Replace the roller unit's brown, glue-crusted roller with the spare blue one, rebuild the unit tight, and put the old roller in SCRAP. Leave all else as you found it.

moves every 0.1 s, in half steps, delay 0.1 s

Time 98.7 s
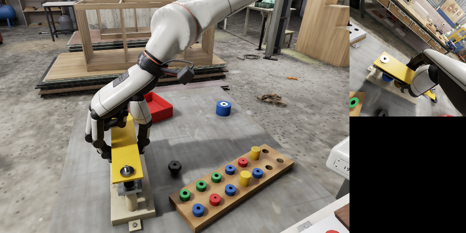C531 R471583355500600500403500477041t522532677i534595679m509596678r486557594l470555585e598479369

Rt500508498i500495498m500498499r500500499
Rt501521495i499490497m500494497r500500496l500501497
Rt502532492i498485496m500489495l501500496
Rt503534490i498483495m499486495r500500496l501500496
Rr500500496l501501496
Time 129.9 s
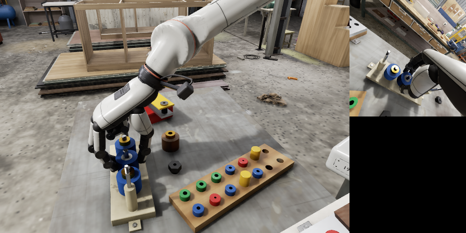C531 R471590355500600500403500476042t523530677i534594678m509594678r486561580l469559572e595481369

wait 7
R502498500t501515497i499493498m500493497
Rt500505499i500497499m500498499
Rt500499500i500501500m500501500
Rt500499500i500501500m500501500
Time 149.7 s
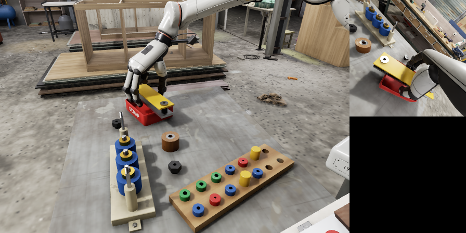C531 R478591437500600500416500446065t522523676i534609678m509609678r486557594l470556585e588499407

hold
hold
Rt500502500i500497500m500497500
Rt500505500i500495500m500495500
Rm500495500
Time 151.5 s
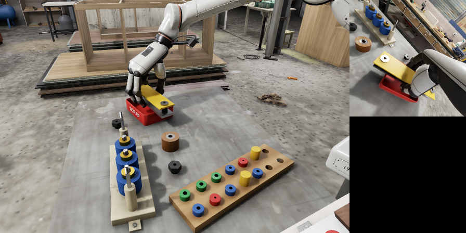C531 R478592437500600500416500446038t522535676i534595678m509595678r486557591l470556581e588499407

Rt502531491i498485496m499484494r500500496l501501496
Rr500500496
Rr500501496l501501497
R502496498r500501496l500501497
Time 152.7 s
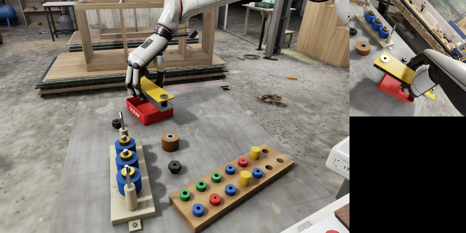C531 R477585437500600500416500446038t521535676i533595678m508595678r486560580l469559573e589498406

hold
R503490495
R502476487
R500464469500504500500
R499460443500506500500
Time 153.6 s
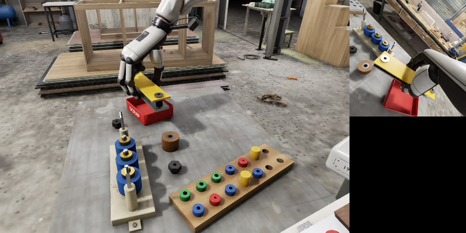C531 R476574416500600500412500453038t521535676i533594678m508595678r485561579l469559573e595486394

R496460411500510500500
R496460409500510500500
R496462411500510500500
R495470415500510502500
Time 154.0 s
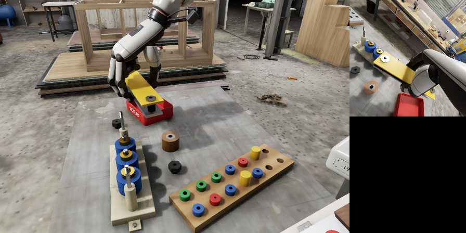C531 R474566396501600500408501461038t521535676i533595678m508595678r485561579l469559573e599480384

R495476425498508502500
R499486445498504500500
R500490459500504500500
R500494457500504500500
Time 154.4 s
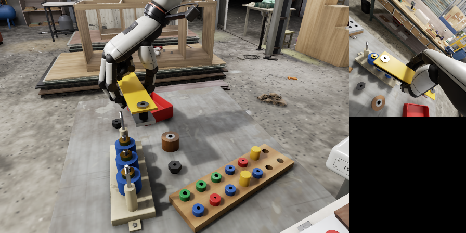C531 R473564383500600500406500466038t521535676i533595678m508595678r485561579l469559573e602477379

R497496444498506500500
R495500425500508502500
R497502413500510502500
R496504411500510500500
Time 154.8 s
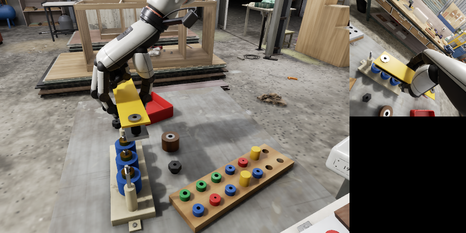C531 R472565367500600500404500471038t521535676i533595678m508595678r485561579l469559573e603476373

R497506425500508500500
R498510451
R501506475498502502500
R502502491
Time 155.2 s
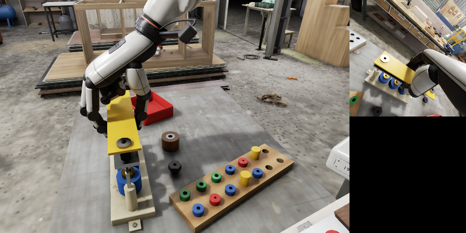C531 R471567355500600500403500476038t521535676i533595678m508595678r485561579l469559573e602476369

hold
R502496502500500500500
Rt501531491m500485495
hold
hold
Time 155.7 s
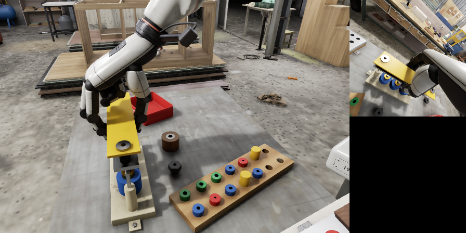C531 R471567355500600500403500476038t521535676i533594678m509595678r485561579l469559573e602476369

hold
hold
R502494502
hold
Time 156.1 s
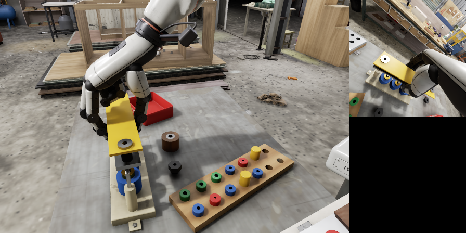C531 R471567355500600500403500476038t520536676i533594678m509595678r485561579l469559573e602476369

hold
hold
R504498497502504500500
R505498497504508501500
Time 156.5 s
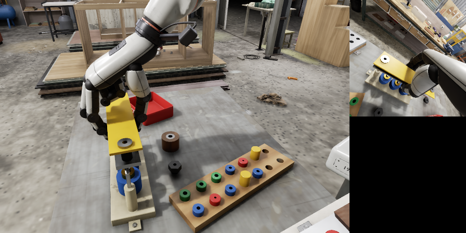C531 R471567356500600500403500476038t520536676i533594678m509595678r485561579l469559573e603476369

Rt504530491m499484494
R504496499502502502500
hold
hold
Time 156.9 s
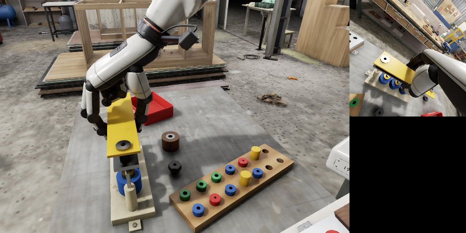C531 R471568355499600502402500480038t521536676i534594678m509595678r485561579l469559573e603476368

hold
R502496500498498500500
R500496500496496501500
hold
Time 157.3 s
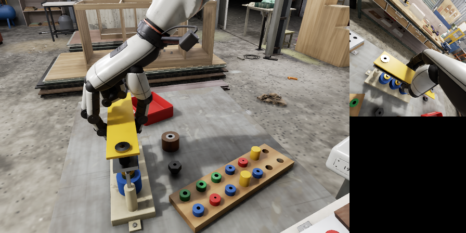C531 R471568355499600501402499479038t521536676i534595678m509595678r485561579l469559573e603476368

R502496502
hold
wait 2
R504498499
R504502499
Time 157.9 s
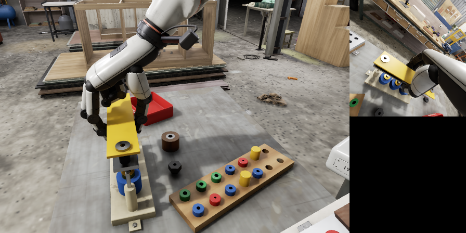C531 R471568355499600501402499478038t521536676i534595678m509595678r485561579l469559573e603476369

R504504501
R502504502
R502502500
R502502500
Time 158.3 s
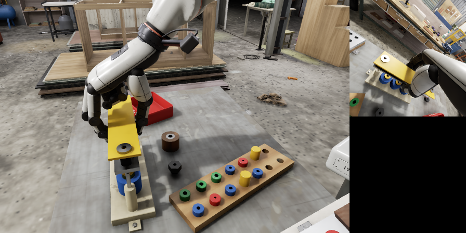C531 R471570355499600501402499478038t521536676i534595678m509595678r485561579l469559573e603476369

hold
hold
hold
R502496500
R502498500
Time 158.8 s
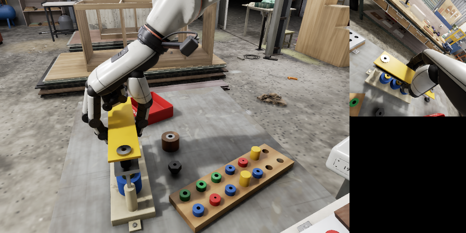C531 R471570355499600501402499478038t521536676i534595678m509595678r485561579l469559573e603476369

R502502500
R502506502
R502506502
R502506500
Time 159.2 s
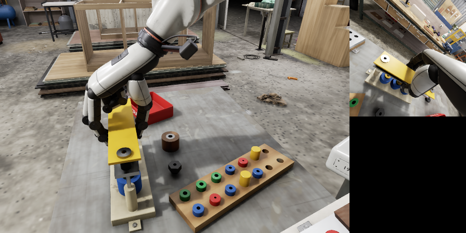C531 R471572355499600501402499478038t521536676i534595678m509595678r485561579l469559573e602476369

R504506499
R504506499
R502502502
hold
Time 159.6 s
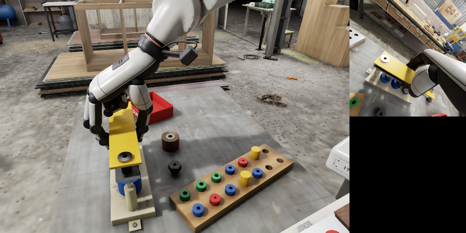C531 R471574355499600501402499478038t521536676i534595678m509595678r485561579l469559573e602477369

R502496500
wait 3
R502498500
hold
R504502499
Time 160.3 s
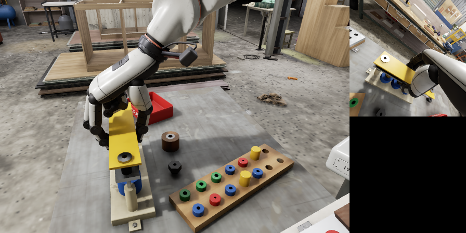C531 R471575355499600501402499478038t521536676i534595678m509595678r485561579l469559573e601477369

R504504499
R502504500
R502504502
hold
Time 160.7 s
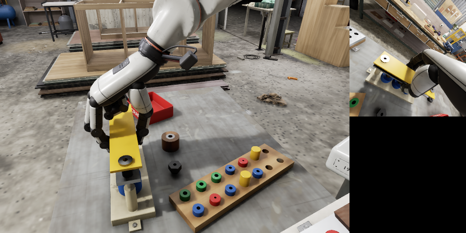C531 R471576355499600501402499478038t521536676i534595678m509595678r485561579l469559573e601477369

R502498502
Rt504530492m499483494
R502496500
hold
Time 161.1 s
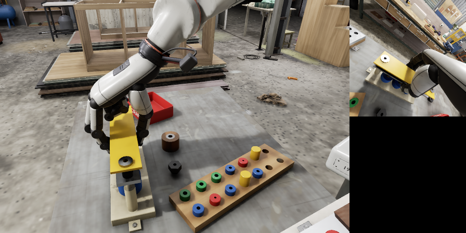C531 R471577355499600501402499478038t521535676i534594678m509595678r485561579l469559573e601477369

hold
R502498500
R502500500
R502504500
R504506499
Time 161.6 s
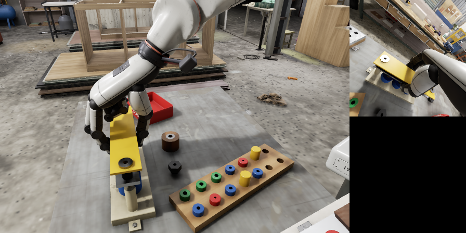C531 R471577355499600501402499478038t521535676i533594678m509594678r485561579l469559573e600477369

R504506499
R502506500
R502506502
R502506502
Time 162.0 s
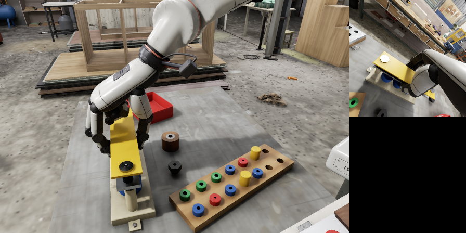C531 R471580355499600501403499478038t521535676i533594678m509594678r485561579l469559573e600478369

R502506502
R504506499
R504506499
R502504500
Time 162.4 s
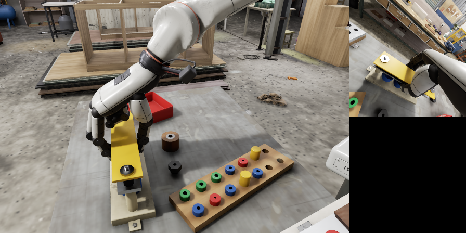C531 R471582355499600501403499478038t521535676i533594678m509594678r485561579l469559573e599478369

hold
R502500502
hold
hold
R502496500
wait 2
